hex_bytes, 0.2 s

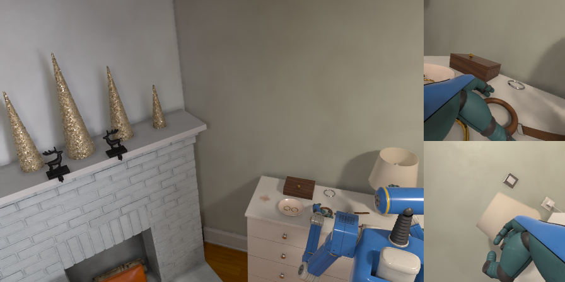R 879 1190 1462, -55 -15 82, 82 10 57, 8, tips 17 31 106, 18 64 107, 6 43 74. L 645 1532 1662, 74 54 41, 43 9 -90, 96, tips 15 12 123, 21 -106 124, 4 -106 125. Base. Camera 1550, -3 50 86, 100 6 0

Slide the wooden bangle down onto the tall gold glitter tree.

800800800800800800EAB8008008008008008008008008007CF80882A800800800000800800800800800800800800800800800800
